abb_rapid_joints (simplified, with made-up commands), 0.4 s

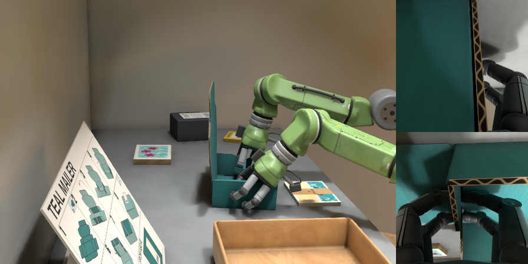R joints -7 -21 66 59 34 -107 -57, 538 -139 6, 28 4 -96, -14 99 0, 0, tips 20 -10 128, 18 5 128, -18 7 132, -18 -9 132. L joints -27 -34 57 79 0 -81 -30, 522 82 17, 65 9 -76, -14 99 0, 5, tips 18 11 128, 18 -10 127, -18 -10 127, -18 12 128. Torso joints 671. Base. Camera 353 1311 517, 20 -94 -26, -98 -21 2
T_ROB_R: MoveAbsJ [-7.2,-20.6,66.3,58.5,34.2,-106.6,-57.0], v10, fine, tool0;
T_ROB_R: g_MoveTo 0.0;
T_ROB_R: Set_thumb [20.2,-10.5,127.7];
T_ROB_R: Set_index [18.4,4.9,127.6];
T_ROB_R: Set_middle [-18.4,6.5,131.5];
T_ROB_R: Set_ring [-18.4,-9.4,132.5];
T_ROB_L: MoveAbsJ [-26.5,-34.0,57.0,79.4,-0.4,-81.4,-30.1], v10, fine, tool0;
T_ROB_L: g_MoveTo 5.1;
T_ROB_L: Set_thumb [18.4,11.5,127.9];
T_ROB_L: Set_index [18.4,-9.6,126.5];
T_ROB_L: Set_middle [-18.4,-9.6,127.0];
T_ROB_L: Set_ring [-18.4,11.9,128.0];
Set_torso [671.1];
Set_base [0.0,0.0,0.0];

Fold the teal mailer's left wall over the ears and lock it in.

T_ROB_R: MoveAbsJ [-6.9,-20.7,68.0,58.1,35.7,-109.2,-55.8], v30, fine, tool0;
T_ROB_R: g_MoveTo 17.7;
T_ROB_R: Set_thumb [19.7,-22.6,129.7];
T_ROB_R: Set_index [18.4,18.7,128.6];
T_ROB_R: Set_middle [-18.4,20.1,130.5];
T_ROB_R: Set_ring [-18.4,-21.8,130.9];
T_ROB_L: MoveAbsJ [-26.0,-33.9,57.4,79.3,0.9,-82.1,-30.5], v10, fine, tool0;
T_ROB_L: g_MoveTo 0.0;
T_ROB_L: Set_thumb [18.4,5.5,124.0];
T_ROB_L: Set_index [18.4,0.0,121.1];
T_ROB_L: Set_middle [-18.4,1.4,120.5];
T_ROB_L: Set_ring [-18.4,-1.1,120.5];
Set_base [0.0,0.1,0.0];
